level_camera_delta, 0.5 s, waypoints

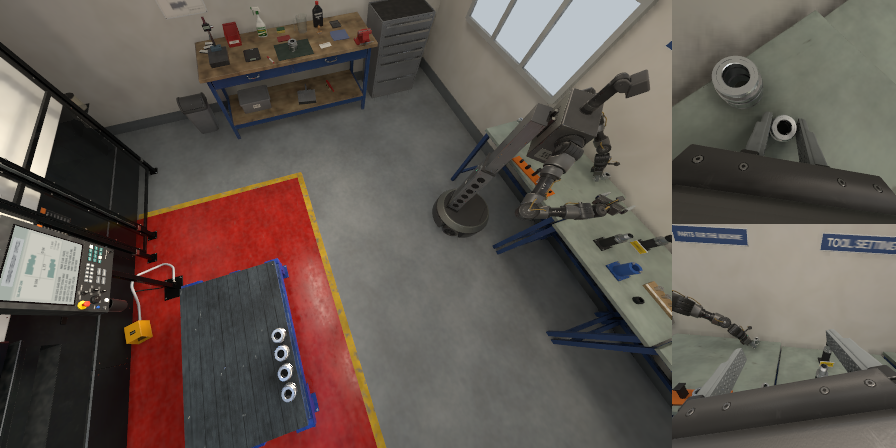R 1587 1132 625, 93 7 36, 37 -28 -89, 110. L 2138 1578 1079, 49 79 -38, -61 0 -80, 33. Base. Camera 2422, -1 92 40, 100 1 0

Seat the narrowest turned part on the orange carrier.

R500500500 L433454480501518500467 B500500500
